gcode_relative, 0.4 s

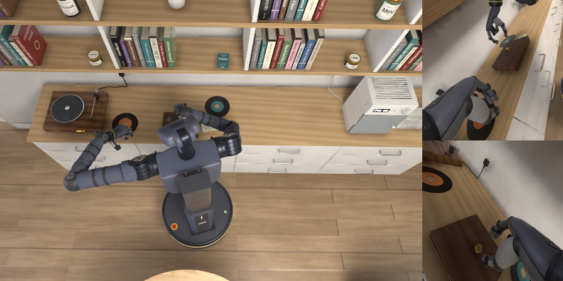R 461 -31 144, 1 0 -100, 99 16 1, 45, tips 15 17 124, 23 76 125, 6 76 126, -10 41 66, -22 39 60. L 418 305 122, 10 -13 -99, -54 82 -17, 11, tips 15 -34 124, 24 -60 125, 6 -60 125, -10 -41 66, -21 -39 59. Base. Camera -514 47 1829, 41 -12 -91, -28 -96 0

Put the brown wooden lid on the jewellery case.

T1 G91 G1 X-1.1 Y-0.1 Z18.3 A0.0 B0.0 C0.0 S44.2
T1 M100 (thumb) -0.1 1.3 -0.3
T2 G91 G1 X0.0 Y0.0 Z0.0 A0.0 B0.0 C0.0 S11.5
